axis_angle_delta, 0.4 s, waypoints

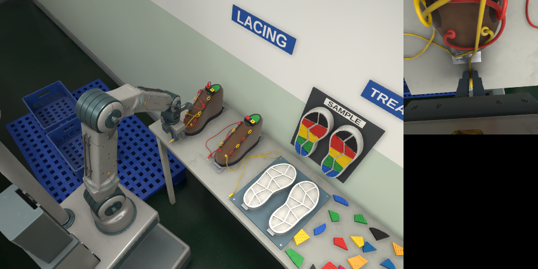R 446 5 19, 1 -2 -100, -21 -98 1, 7. Camera -97 -545 1034, 49 36 -79, 59 -80 0

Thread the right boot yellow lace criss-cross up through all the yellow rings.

position: 0.5 1.0 9.9; rotation: -0.47 -0.79 0.40 14.7; gripper: 0.0
